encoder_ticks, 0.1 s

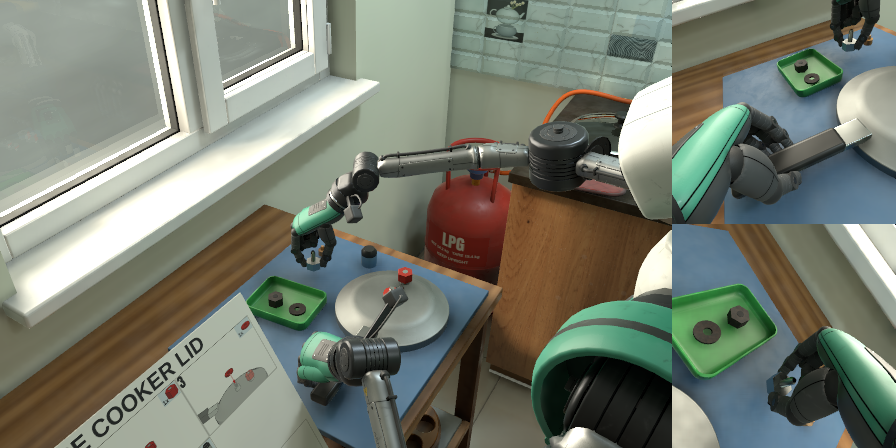R joints 93 16 -97 52 91 -44 -1, 693 -35 52, 0 -1 -100, 81 59 0, 11, tips 15 29 124, 16 64 125, 7 45 63, -10 43 56, -22 42 51. L joints 13 40 -17 128 30 -70 53, 477 145 45, 9 -40 -91, -99 -13 -4, 26, tips 15 -25 124, 22 -66 126, 4 -66 125, -13 -65 121, -28 -63 109. Torso joints 230. Base. Camera -2 690 819, 54 -62 -56, -76 -64 -3
3107,2229,950,2635,3085,1547,2042,11,15,29,124,16,64,125,7,45,63,-10,43,56,-22,42,51,2200,2498,1856,3508,2390,1248,2652,26,15,-25,124,22,-66,126,4,-66,125,-13,-65,121,-28,-63,109,230,0,0,2048

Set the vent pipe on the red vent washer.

3150,2285,966,2735,3081,1504,2061,0,17,48,118,19,45,118,7,45,63,-10,43,55,-21,41,51,2200,2497,1854,3508,2385,1247,2655,11,17,-56,113,21,-50,121,4,-60,123,-13,-62,120,-28,-61,109,231,0,0,2048
